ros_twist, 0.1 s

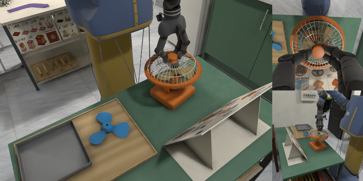R 571 -3 241, 1 7 -100, 0 100 7, 31, tips 0 -27 176, 15 27 178, -15 27 178. Camera 1140 -468 755, -64 32 -70, 50 87 -5

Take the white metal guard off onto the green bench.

twist: {linear: {x: 0.000, y: 0.017, z: 0.074}, angular: {x: -0.07, y: 0.01, z: 0.00}}
gripper: {position: 0.017}
thumb: {thumb_x: 0.000, thumb_y: 0.000, thumb_z: 0.000}
index: {index_x: 0.000, index_y: 0.000, index_z: 0.000}
middle: {middle_x: 0.000, middle_y: 0.000, middle_z: 0.000}
